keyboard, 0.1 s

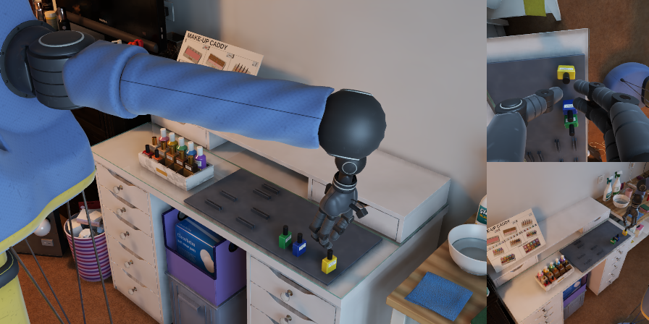R 227 1006 1278, -12 99 10, -79 -3 -61, 16, tips 0 -20 177, 15 18 178, -15 19 178. Base. Camera 1136, -1 51 86, 100 1 0

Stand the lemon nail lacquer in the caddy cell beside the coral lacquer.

> d2 f1 s2
